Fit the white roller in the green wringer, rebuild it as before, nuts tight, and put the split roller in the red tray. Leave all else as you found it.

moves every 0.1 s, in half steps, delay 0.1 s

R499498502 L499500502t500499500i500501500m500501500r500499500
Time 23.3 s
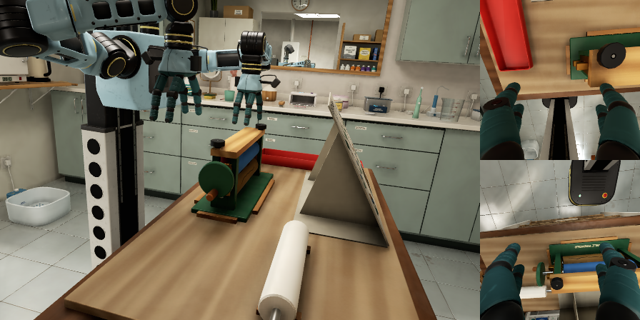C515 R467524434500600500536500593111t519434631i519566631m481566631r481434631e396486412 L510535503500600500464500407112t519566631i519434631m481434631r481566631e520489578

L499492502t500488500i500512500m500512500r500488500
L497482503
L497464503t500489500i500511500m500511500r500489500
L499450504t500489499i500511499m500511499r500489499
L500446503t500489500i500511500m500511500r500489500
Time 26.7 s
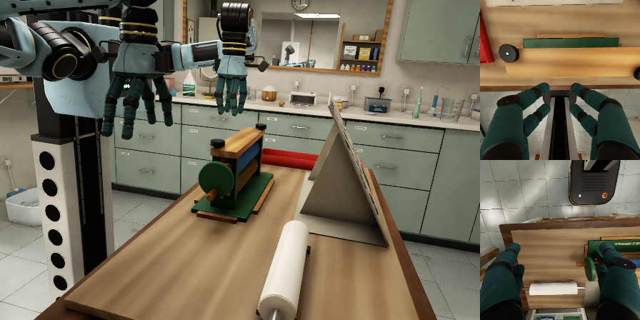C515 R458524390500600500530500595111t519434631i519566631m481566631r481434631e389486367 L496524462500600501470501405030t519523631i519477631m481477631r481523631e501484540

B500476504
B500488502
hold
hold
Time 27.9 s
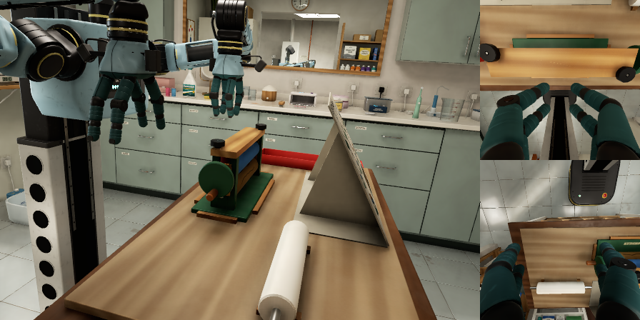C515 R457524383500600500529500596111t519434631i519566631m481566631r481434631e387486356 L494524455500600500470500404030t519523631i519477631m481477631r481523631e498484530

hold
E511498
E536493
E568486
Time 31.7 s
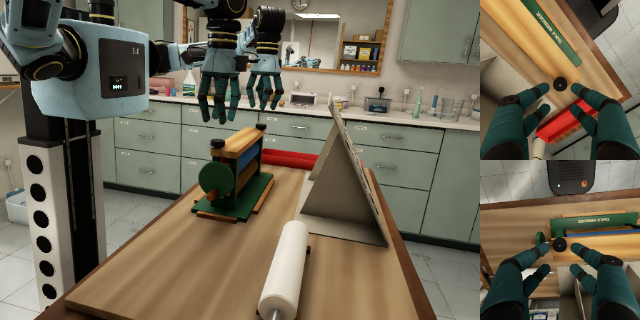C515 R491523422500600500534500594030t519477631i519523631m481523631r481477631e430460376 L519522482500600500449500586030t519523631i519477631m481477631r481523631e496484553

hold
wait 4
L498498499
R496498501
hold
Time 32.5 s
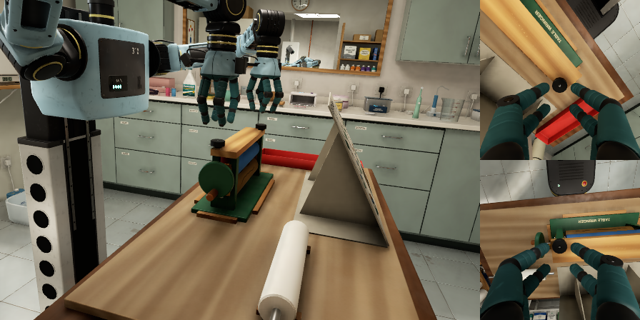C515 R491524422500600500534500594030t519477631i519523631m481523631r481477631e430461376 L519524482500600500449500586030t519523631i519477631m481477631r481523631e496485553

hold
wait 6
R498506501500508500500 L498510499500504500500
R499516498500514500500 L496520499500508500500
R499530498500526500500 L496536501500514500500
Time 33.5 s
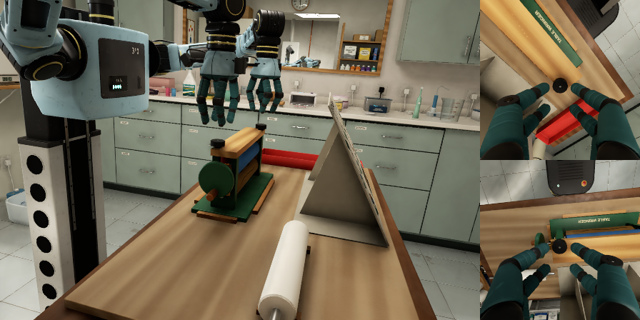C515 R491524422500600500536500593030t519477631i519523631m481523631r481477631e430461376 L519524481500600500450500586030t519523631i519477631m481477631r481523631e496485553

R499540498500534500500 L498546501502516499500
R500542500500536500500 L498546501502516499500
R500540500500532500500 L498542501500512500500
R500538500 L496534501
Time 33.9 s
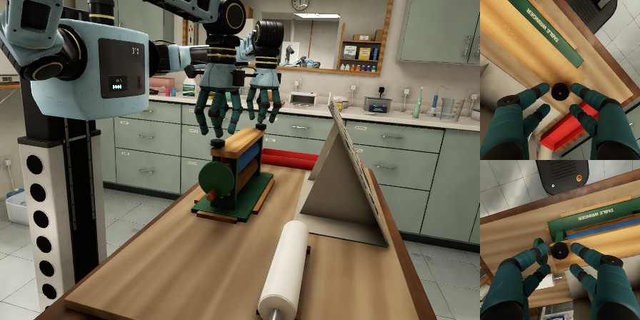C515 R491531422500600500553500585030t519477631i519523631m481523631r481477631e431462376 L519532481500600500457500591030t519523631i519477631m481477631r481523631e496488553

R498534499499510498500 L499528502
R498524501 L498518501
R496514501
R498504501500500500500
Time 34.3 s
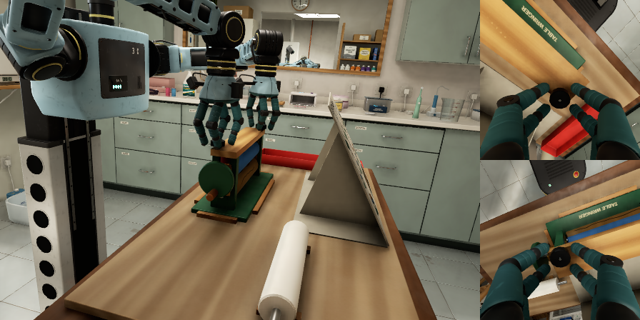C515 R491536422500600500558500581030t519477631i519523631m481523631r481477631e432463376 L519536481500600500459500591030t519523631i519477631m481477631r481523631e496490554

Rt500505500i500494500m500494500r500506500 Lt500495500i500505500m500505500r500495500
hold
Rt500506500 Lt500495500i500505500m500505500r500495500
Rt500506500i500494500m500494500r500506500 Lt500495500i500505500m500505500r500495500
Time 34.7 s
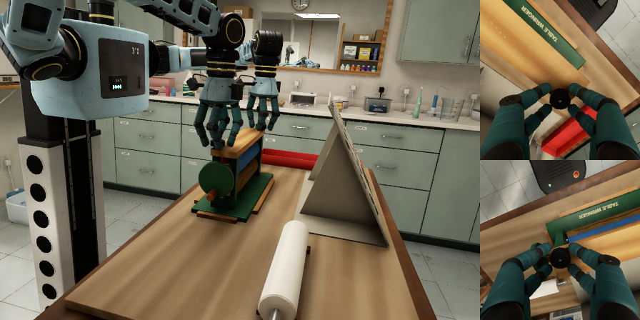C515 R491536422500600500558500581020t519482631i519518631m481518631r481482631e433463376 L519536481500600500459500591021t519519631i519481631m481481631r481519631e496491554

Rt500505500i500494500m500494500r500506500 Lt500495500i500505500m500505500r500495500
Rt500506500i500494500m500494500r500506500 Lt500495500i500505500m500505500r500495500
Rt500503500i500497500m500497500r500503500 Lt500495500i500505500m500505500r500495500
Rt500504499i500494498m500495498r500505498 Lt500499499i500502499m500502499r500498499
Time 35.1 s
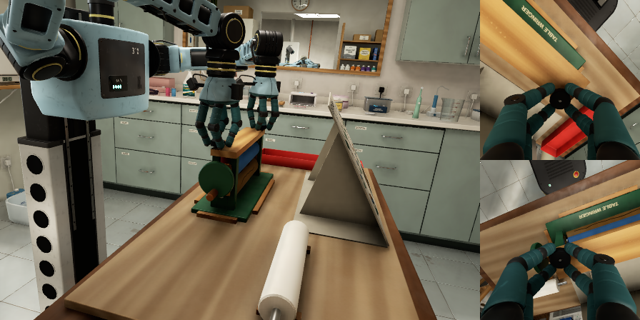C515 R491536422500600500558500581010t519487631i519514632m481513631r481487631e433463376 L519536481500600500459500591012t519514631i519486631m481485631r481514631e496491554

Rt500504498i500492497m500494497r500506497 Lt500496498i500506497m500507497r500494497
Rt500503498i500494497m500495498r500505498 Lt500494497i500510495m500511495r500489495
Rt500503498i500493497m500495498r500505498 Lt500492497i500512495m500513495r500487495
Rt500504498i500492497m500495498r500506498 Lr500489496
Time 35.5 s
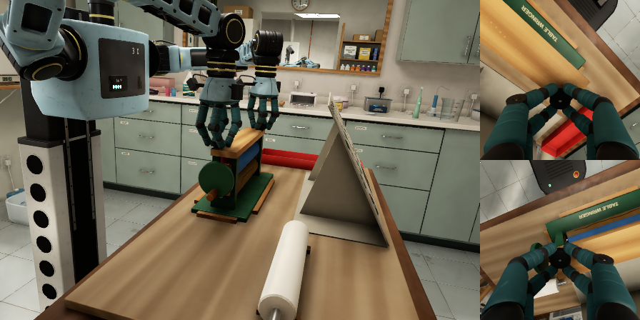C515 R491536422500600500558500581008t519488631i519513631m481511630r481489630e433463376 L519536481500600500459500591005t519511630i519490629m481489630r481510630e496491554

Rt500505498r500506497 Lt500496498i500507497m500508497r500493497
Ri500492497m500495498 Lt500497499i500505498m500505498r500495498
hold
L496498501
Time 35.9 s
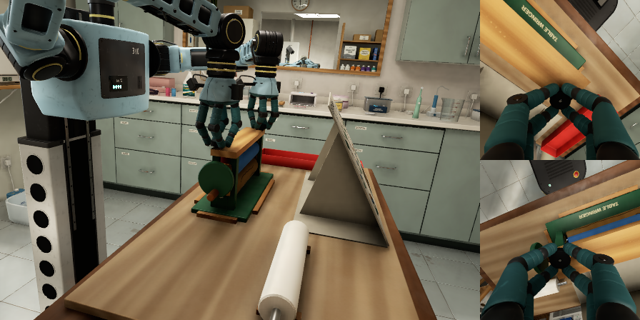C515 R491536422500600500558500581007t519489630i519512631m481510630r481489630e433463376 L519537481500600500459500591003t519510629i519491629m481491630r481510630e496491554

Lr500494498
R498498501500476500500 L496498501500476500500
R498498501500432500500e503508497 L496498501500432500500
R498498501500390500500 L498498501500392500500i500506498m500506498e499490498
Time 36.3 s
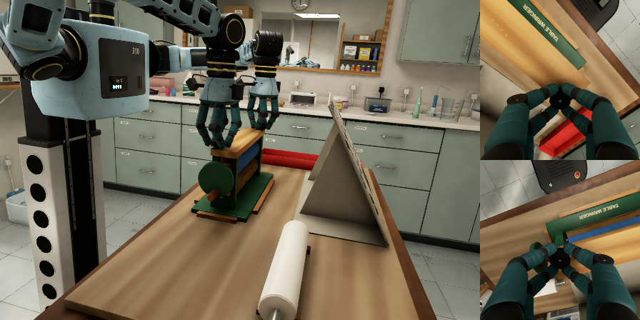C515 R491536422500600500552500585007t519489630i519512631m481510630r481489630e433464376 L519536481500600500453500588003t519510629i519491629m481490630r481509630e496491554

R496498499500366500500 L498498501500368500500i500507498m500507498r500494498
R496498499500358500500i500490496m500494498r500507498 L498498501500358500500t499496499i500508497m500508497r500492497
R498498499500356500500t500506498i500489495m500493497r500508497 L496498501500356500500t499495498i500509496m500510496r500491496
R496498499499356498500i500487494m500492496r500509496 L496498501500356500500t499494498i500509496r500490496
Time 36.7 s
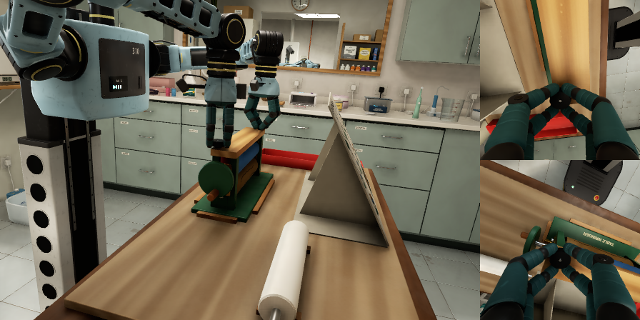C515 R491536422500600500481500598007t519489630i519512631m481510630r481490630e433467374 L519536481500600500406500534002t519509630i519491630m481491630r481509630e496489554

R498498499499356498500e505518494 L496498501499356498500t500494498i500510496
R498496499499356498500m500492496 L498498501499356498500m500510496
R498496499498356501500r500508497 L498498501500356500500e499490498
R498496499498356501500 L498498499500356500500
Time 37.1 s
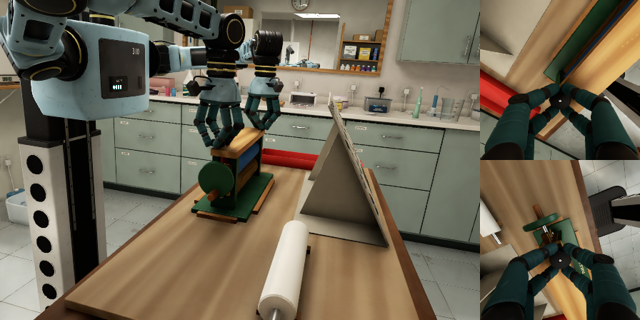C515 R491536422500600500410500543006t519490630i519512631m481509630r481490630e434471372 L519536482500600500417500444001t519509630i519492630m481492630r481508630e496489554

R497498497500356500500 L498498499500356500500
R497496497500356500500 L498498499500356500500
R497498497499356498500e503516495 L498498499500356500500
R499496498499356498500 L498498499500356500500
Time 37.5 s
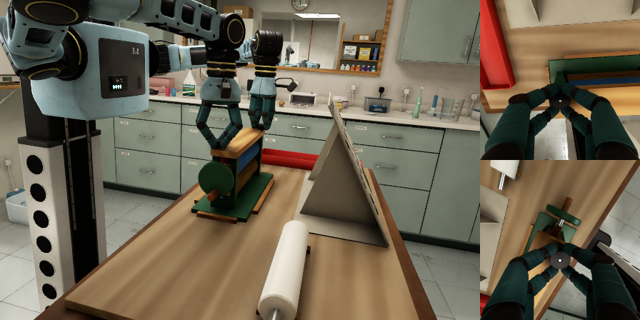C515 R491536422500600500404500472006t519490630i519512631m481509630r481490630e434474371 L519536482500600500475500403000t519509630i519492630m481492630r481508630e496487554

R499496498500356500500 L498498499500356500500
R499496498500356500500 L498498499500356500500
R499496498500356500500e503512497 L498498501500356500500e499488496
R499496498500356500500 L498498501500354500500
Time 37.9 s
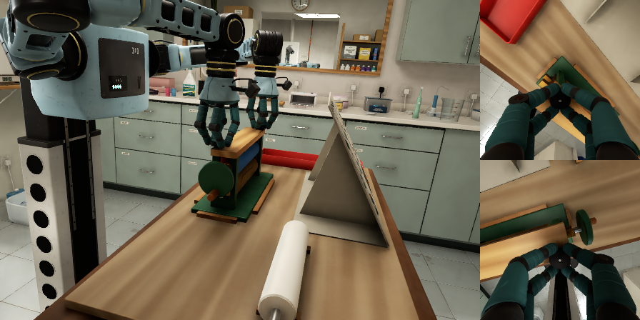C515 R491536422500600500456500410006t519490630i519512630m481509629r481490630e435476371 L519536481500600500554500416000t519508630i519492630m481492630r481508630e496487554

R499496498500356500500 L498498499500354500500
R499496498500356500500 L498498499500356500500
R500496500500356500500t499506497m501494497e501512498 L498498501500356500500
R500496500500356500500 L498498501500356500500e499488496
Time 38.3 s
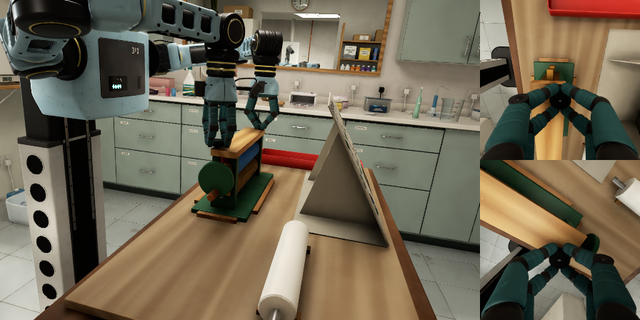C515 R491536422500600500546500411006t519489630i519512630m481509629r481490630e435479370 L519536481500600500600500494000t519508630i519492630m481492630r481508630e496485554

R500496500500356500500 L498498501500356500500
R500496500500356500500 L498498501500356500500
R498496501500356500500 L498498501500356500500
R498496501500356500500e501512498 L498498501500356500500
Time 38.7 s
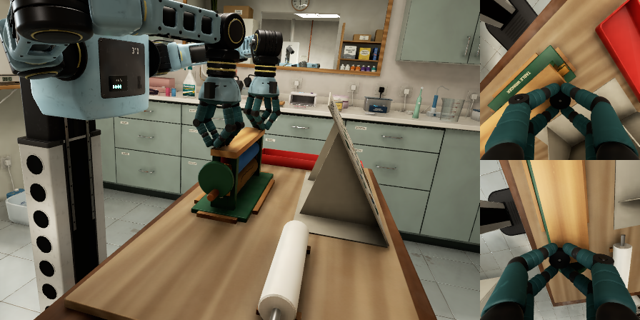C515 R491536422500600500593500464006t519489630i519512630m481509629r481490630e435481370 L519536481500600500579500562000t519508630i519492630m481492630r481508630e495483554

R498496501500356500500 L498498501500356500500
R498496501500378500500t500503499i500494498m500497499r500505498 L498498501500378500500t499496498i500508496m500508496r500492496
R498496501500418500500t500499500i500499500m500499500r500499500 L498498501500418500500t499501500i500501499m500501499r500499499
R498496501500458500500t500498500i500502500m500502500r500498500 L498498501500458500500t499508501i500493501m500493501r500507501
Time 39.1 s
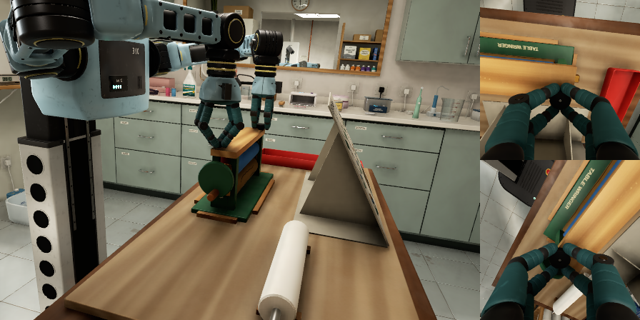C515 R491536422500600500592500539007t519489630i519512631m481509629r481490630e436483369 L519536481500600501514499599000t519509630i519492630m481492630r481509630e495482554

Rt500496500i500504500m500504500r500496500 Lt500509501i500490501m500490501r500510501
Rt500496500i500504499m500504500r500496500 Lt500510501i500489501m500489501r500510501
Lt500507501i500490501m500491501r500509501
Rt500498500m500503500r500497500 Lt500502501i500496501m500496501r500504501
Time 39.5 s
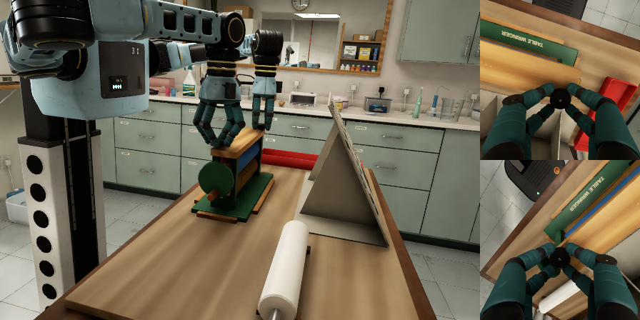C515 R491536422500600500587500549015t519485630i519516631m481513630r481486630e436483369 L519536481500600501502499600019t519518631i519483631m481482631r481517631e495482554

Rt500498500i500501500m500503500r500497500 Li500499500m500499500r500501500
R498500501500508500500t499498501i500501501m500504501 L498498501500508500500t500498500i500501500m500501500r500499500
R498500501502546499500i500501501e498492501 L496498501500546500500e500498500
R496500501502590499500m500503501r500499501 L496498501500590500500i500501500
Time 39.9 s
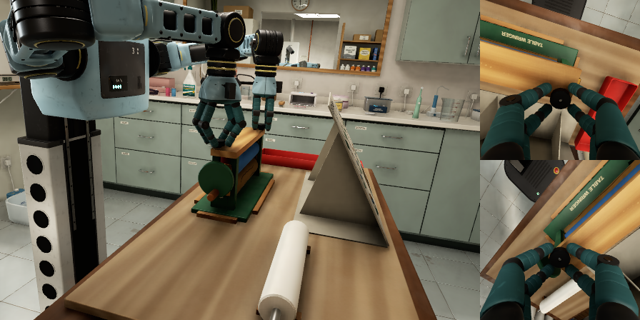C515 R491536422500600500588500547018t519483631i519518631m481516630r481483630e436483369 L519536481500600501505499600022t519519632i519480631m481480631r481520631e495482554

R496500501500622500500t500499500 L499500502500624500500m500501500
R496500501500636500500 L499500502500638500500
R498498501500640500500e499488502 L499500502500644500500
R498498501500642500500 L498498501500644500500
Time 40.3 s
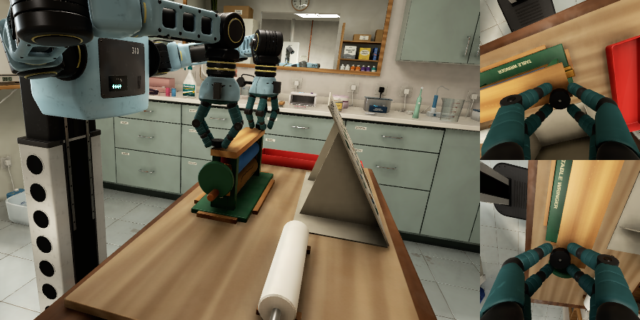C515 R491536422500600500598500482020t518482631i519518631m481518631r481482631e435482369 L519536482500600500566500575021t519518631i519481631m481481631r481519631e495483554

R498500501500642500500 L498498501500644500500
R498500501500642500500e499486502 L498500501500644500500e500508500
R498500501500642500500 L498500501500644500500
R498498501500642500500 L498500501500646500500
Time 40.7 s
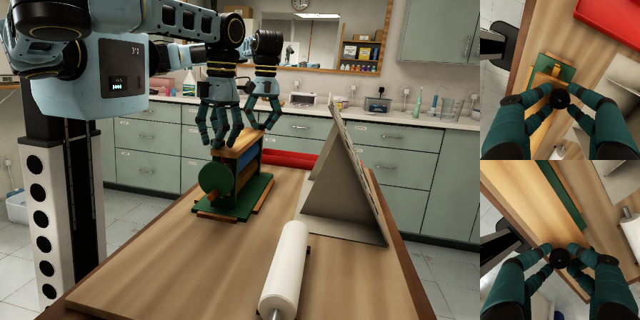C515 R491536422500600500545500411020t519481631i519518631m481518631r481482631e435479370 L519536481500600500600500491021t519518631i519481631m481481631r481519631e496485554

R496498501500642500500 L496498501499646498500
R496500501500642500500e497486503 L496498501499644498500
R498500501500640500500 L498498501500644500500
R498500501500640500500 L498500501500644500500e501504498
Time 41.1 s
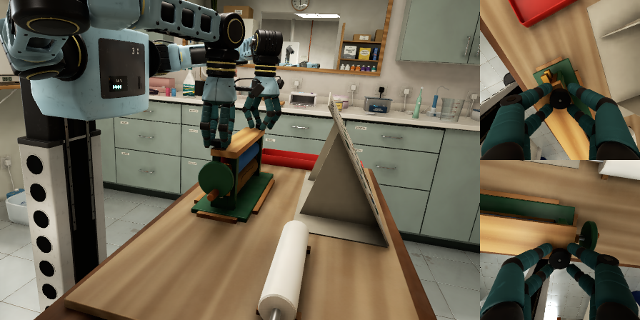C515 R491536422500600500466500406020t519481631i519518631m481518631r481482631e434477370 L519536482500600500560500420021t519518631i519481631m481481631r481519631e496486555

R498498501500642500500 L498500501500644500500
R498498501500642500500 L498500501500644500500
R498498501500642500500e500484506 L498498501499644498500
R498500501500642500500 L498498501500646500500
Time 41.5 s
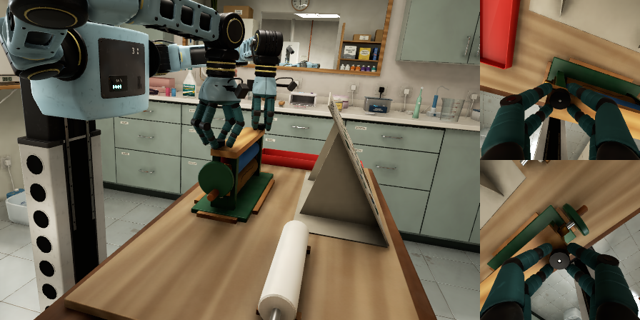C515 R491536422500600500413500452020t519481631i519518631m481518631r481482631e434475371 L519536481500600500491500400021t519518631i519481631m481481631r481519631e496487554

R498498501500642500500 L498500501500646500500
R496500501501642502500e498482507 L498500501500646500500
R498498501500642500500 L498500501500644500500
R498500501500642500500 L499498502500644500500
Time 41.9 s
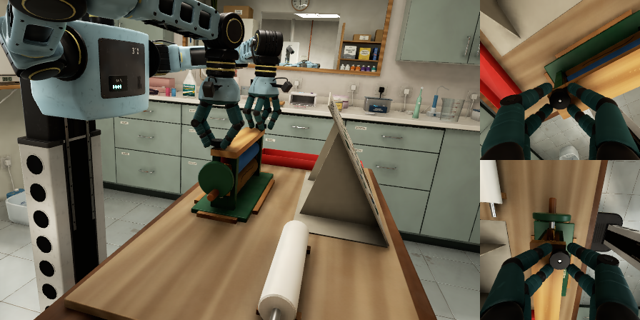C515 R491536422500600500405500531020t519481631i519518631m481518631r481482631e434472371 L519536481500600500420500440021t519518631i519481631m481481631r481519631e496488554

R498498501500642500500 L499498502500644500500e500502500
R498498501501642502500 L498498501500644500500
R498498501501642502500e500476513 L498498501499644498500
R498500501502642501500t500505500i500495500m500496500r500506500 L498498501500644500500t500494500i500505500m500505500r500495500
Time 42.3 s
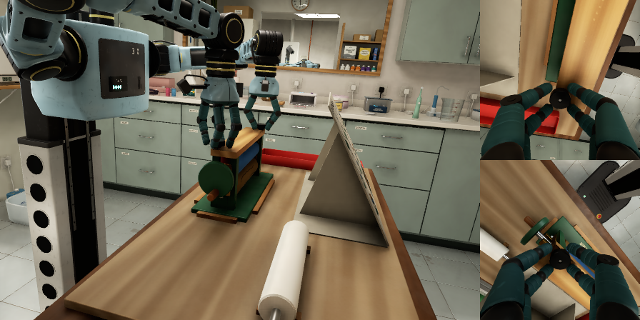C515 R491536422500600500458500591020t519481631i519518631m481518631r481482631e433469373 L519536482500600500402500518021t519518631i519481631m481481631r481519631e496489554

R498498501500642500500 L498500501500644500500
R498498501500634500500i500495500m500496500r500506500 L496500501500638500500m500505500r500495500
R498498501500596500500t500505500i500495500m500496500r500505500 L496500501500598500500t500496500i500505500m500505500r500495500
R498500501500552500500i500499500m500496500r500500499 L498500501500554500500i500505500m500505500r500495500
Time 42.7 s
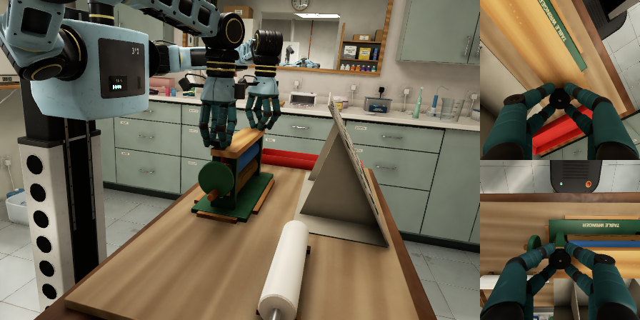C515 R491536422500600500535500594011t519486631i519514631m481515631r481487631e433465375 L519536482500600500445500584011t519513631i519486631m481486631r481514631e496490554

Rt500501500i500498499m500499500r500502499 Lt500497499i500503499m500504499r500496499
Rt500502498i500494497m500495498r500507497 Lt500495497i500508496m500508496r500493496
Rt500505497i500489495m500491496r500512495
Rt500507497i500488495m500488495r500513495 L498498501r500494497
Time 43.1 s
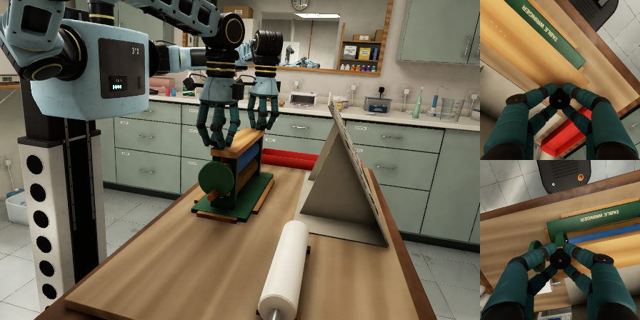C515 R491536422500600500548500588007t519488631i519512631m481513631r481489631e433464375 L519536482500600500458500591006t519511631i519488630m481489631r481511630e496491554

R498498501500476500500t500505498i500491496m500491496r500510496 L498496501500476500500i500506498
R498498501500432500500t500503499i500493498m500494498r500507497 L498496501500432500500i500505498
R498498501499390498500e504516493 L498496501500390500500r500495498e500490500
R498498501499366498500r500508497 L498496501500366500500
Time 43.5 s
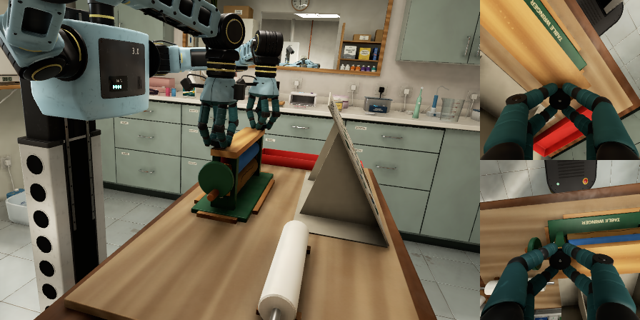C515 R491536422500600500528500596005t519489630i519511630m481511630r481490630e433465375 L519536481500600500440500580006t519511630i519489630m481489630r481510630e496491554

R498498501499358498500t500504498i500491496m500493497r500509496 L496496501500358500500t499494498i500506497m500507497r500494498
R498498501500356500500t500505498i500490496m500491496r500511496 L498496501500356500500t499493497i500508497m500509496r500493497
R498498501500356500500t500506498i500489495m500490496r500512495 L498496501500356500500t499492497i500509496m500510496r500492497
R496498501499356498500e505518494 L498496501500356500500
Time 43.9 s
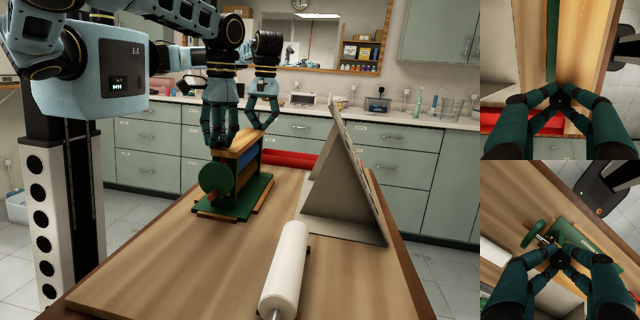C515 R491536422500600501450500587005t519489630i519511630m481511630r481490631e433469373 L519536481500600500401500512005t519511630i519489630m481489630r481510630e496489554

R496498499499356498500 L498496501500356500500
R496498501499356498500 L498496501499356498500e498488501
R498498499499356498500 L498496501499356498500
R498496499499356498500 L498496501500356500500
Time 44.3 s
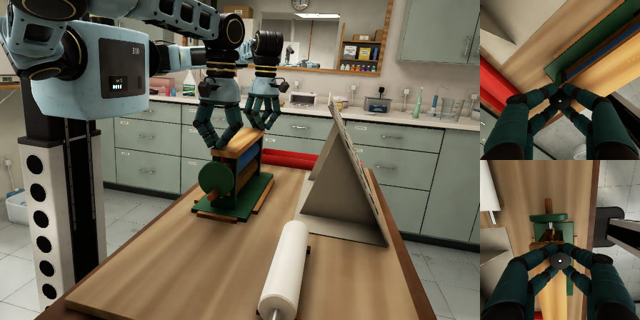C515 R491536422500600501402500522004t519490630i519510630m481511630r481490631e434472372 L519536481500600500424500435005t519511630i519490630m481489630r481510630e496489554

R498498499499356498500e506514498 L498496501500356500500
R498498499498356499500 L498496501500356500500
R498498499499356498500 L498496501500356500500
R498498499500356500500 L498496501500356500500
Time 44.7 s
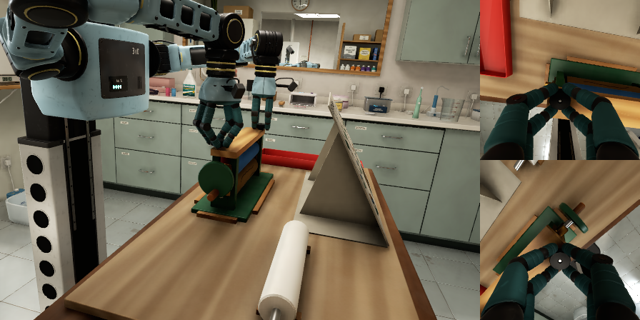C515 R491536422500600500425500434004t519490630i519510630m481511630r481490631e434475371 L519536481500600500507500400005t519511630i519490630m481489630r481510630e496487555

R498498499500356500500 L499496502500356500500
R498498499499356498500e504512499 L499496502500356500500e498488499
R498496499499356498500 L498496501500356500500
R498496499499356498500 L498496501500356500500
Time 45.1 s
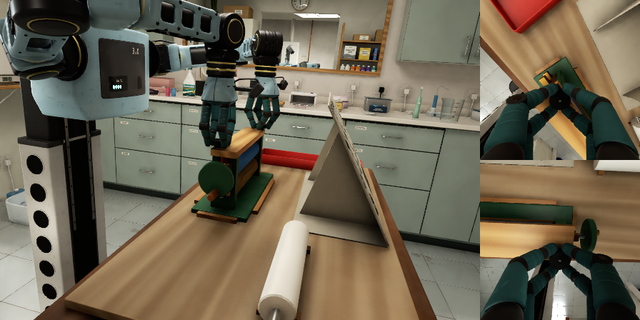C515 R491536422500600501487501401004t519489630i519510630m481511630r481490631e435478370 L519536481500600500571500430005t519511630i519490630m481489630r481510630e496486555

R498498499499356498500 L498496501500356500500
R498498499499356498500e504510499 L498496501500354500500
R498496499499356498500 L496496501500354500500
R498496499499356498500 L496496501500356500500
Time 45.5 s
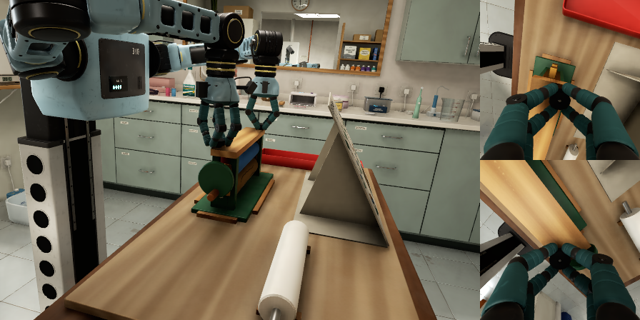C515 R491536422500600501564500424005t519489630i519510630m481511630r481490631e435480369 L519536481500600500600500506005t519510630i519490630m481489630r481510630e495485555

R498498499499356498500 L496496501498356501500
R498496499498356499500 L496496501499356502500e498488499
R498496499498356499500e505506503 L498496501499356502500
R498496499500356500500 L498496501501356502500
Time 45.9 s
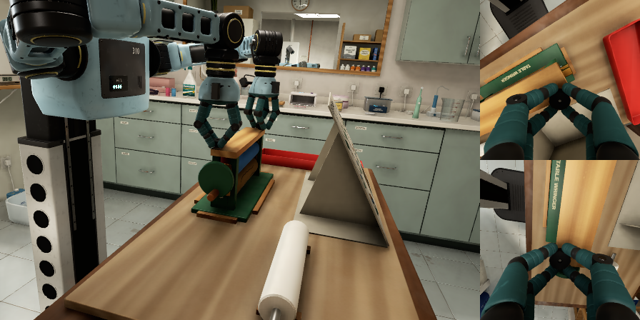C515 R491536422500600500600500506005t519489630i519510630m481511630r481490631e435482369 L519536481500600499555501584005t519510630i519490630m481489630r481510630e495482555

R498496499500378500500t500503499i500495498m500495498r500506498 L498496501500378500500t500496499i500504499m500505498r500496499
R498498499500420500500t500499500i500499500m500499500r500499500 L498496501500418500500t499500500i500501500m500500501r500501500
R498498501500458500500t500498500i500502500m500502500r500498500 L496496501500458500500t500502500i500498500m500498500r500502500
R498498501t500495500i500503500m500504500r500496500 Lt500504500i500496500m500496500r500504500
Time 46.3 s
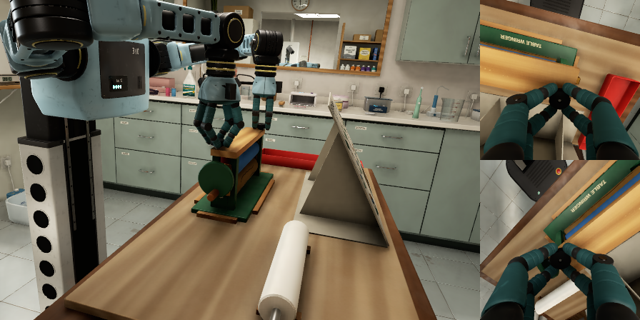C515 R491536422500600500583500556007t519489630i519512631m481512631r481489631e435483369 L519536482500600500505500600007t519511631i519489630m481488631r481510630e495481555

Rt500494501i500505500m500506500r500493500 Lt500504500i500495500m500496499r500505500
Rt500494501i500506500m500507501r500493500 L498498501
Rm500504501r500495500 Li500499500
Rr500498500 Lt500502500i500499500m500498500r500503500
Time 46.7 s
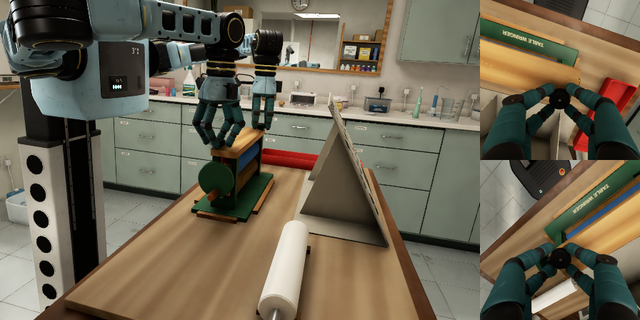C515 R491536422500600501580500560018t519483631i519517631m481517631r481482631e435483369 L519536482500600500501500600015t519516631i519484630m481484630r481515630e495481555

R498498501499508498500t499499500i500501500 L498500501500508500500t500502500i500498500
R498498501500546500500 L498500501500546500500t500502500i500498501r500503501
R498498501500592500500 L498498501499590498500
R498500501500626500500e501488504 L498498501499624498500
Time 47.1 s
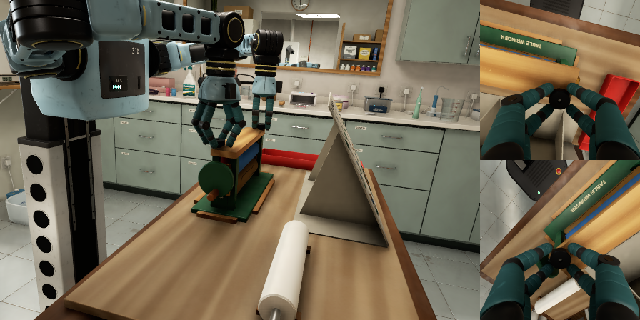C515 R491536422500600501588500548021t518481631i519519631m481518631r481481631e435483369 L519536482500600500514500599019t519518631i519483631m481482630r481517630e495481554

R498500501500640500500 L498498501499640498500i500499500
R498500501500642500500 L498500501502644499500m500499501
R498498501500644500500 L498500501502644499500
R498498501500644500500e499484504 L498500501502644499500
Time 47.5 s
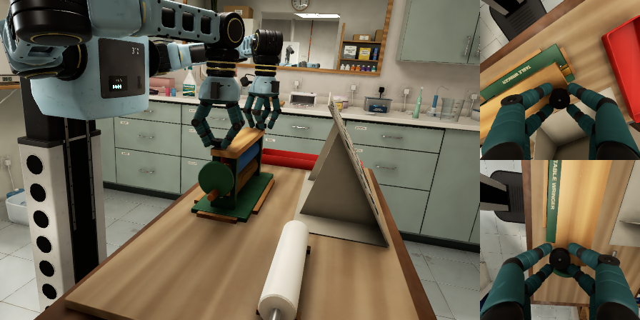C515 R491536422500600500596500472021t518481631i519519631m481518631r481481631e435481369 L519536482500600500580500560020t519518631i519482631m481482631r481518631e495483555

R498498501500644500500 L498500501500644500500e501506498
R498498501500644500500 L498498501500646500500
R496498501500646500500 L498498501499646498500
R498498501500646500500 L498498501499646498500
